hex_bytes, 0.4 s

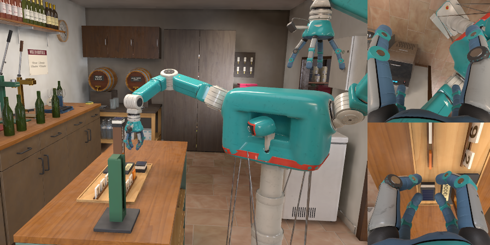R -225 402 1360, 1 100 0, -66 0 76, 33, tips 0 -24 123, 23 0 123, 0 23 123, -23 0 123. L 393 4 909, 0 100 0, -82 0 57, 126, tips 0 73 123, 73 0 123, 0 -73 123, -73 0 123. Base. Camera 574, 0 20 98, 100 -2 0

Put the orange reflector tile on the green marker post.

807849B957FA811818BB4800800800800800800800800800800800800800800800800800800000800800800800800800800800800800800800800800800
